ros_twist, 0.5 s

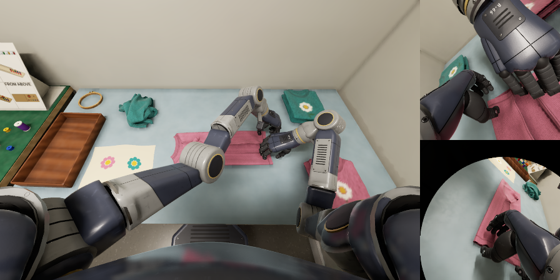R 387 -260 42, 0 0 -100, 0 100 0, 38, tips 15 20 124, 21 73 125, 4 73 125, -13 74 121, -27 75 109. L 504 -260 43, 0 0 -100, 0 100 0, 38, tips 15 -20 124, 21 -73 125, 4 -73 125, -12 -73 122, -28 -75 109. Base. Head 0 58. Camera 102 -2 630, 53 0 -85, 0 -100 0

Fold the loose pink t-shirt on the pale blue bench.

right_twist: {linear: {x: 0.002, y: 0.000, z: -0.026}, angular: {x: 0.11, y: 0.00, z: 0.00}}
right_gripper: {position: 0.038}
right_thumb: {thumb_x: 0.000, thumb_y: 0.000, thumb_z: 0.000}
right_index: {index_x: 0.000, index_y: 0.000, index_z: 0.000}
right_middle: {middle_x: 0.000, middle_y: 0.000, middle_z: 0.000}
right_ring: {ring_x: 0.000, ring_y: 0.000, ring_z: 0.000}
right_little: {little_x: 0.000, little_y: 0.000, little_z: 0.000}
left_twist: {linear: {x: 0.005, y: 0.000, z: -0.026}, angular: {x: 0.04, y: 0.00, z: 0.00}}
left_gripper: {position: 0.038}
left_thumb: {thumb_x: 0.000, thumb_y: 0.000, thumb_z: 0.000}
left_index: {index_x: 0.000, index_y: 0.000, index_z: 0.000}
left_middle: {middle_x: 0.000, middle_y: 0.000, middle_z: 0.000}
left_ring: {ring_x: 0.000, ring_y: 0.000, ring_z: 0.000}
left_little: {little_x: 0.000, little_y: 0.000, little_z: 0.000}
cmd_vel: {linear: {x: 0.000, y: 0.000}, angular: {z: 0.000}}
head: {pan: 0.00, tilt: 0.00}
